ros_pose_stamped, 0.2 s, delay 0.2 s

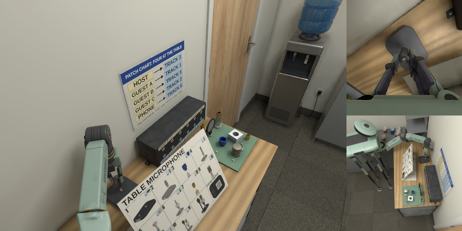R 794 -257 120, 1 0 -100, -67 -74 -1, 22. Base. Camera 334 35 828, 38 -67 -64, -89 -45 -6
pose: {position: {x: 0.7943, y: -0.2568, z: 0.1202}, orientation: {x: -0.933, y: 0.360, z: -0.002, w: 0.003}}
gripper: {position: 0.0224}
base: {forward: 0.0000, left: 0.0000, turn_left: 0.000}

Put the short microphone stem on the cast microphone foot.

pose: {position: {x: 0.7941, y: -0.2567, z: 0.0888}, orientation: {x: -0.933, y: 0.360, z: -0.002, w: 0.002}}
gripper: {position: 0.0127}
base: {forward: 0.0001, left: 0.0000, turn_left: 0.000}
